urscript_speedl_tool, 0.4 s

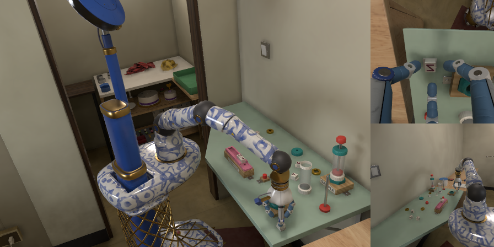R 232 926 902, 0 100 0, 15 1 99, 44, tips 0 -30 147, 26 15 147, -26 15 147. Camera 980, -6 47 88, 99 13 0

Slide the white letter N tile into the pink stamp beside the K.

speedl(in_tool([-0.012, -0.004, 0.019, 0.00, 0.00, 0.00]), a=5)
rq_move(199)
set_thumb([0.000, 0.015, 0.000])
set_index([-0.014, -0.009, 0.000])
set_middle([0.015, -0.009, 0.000])
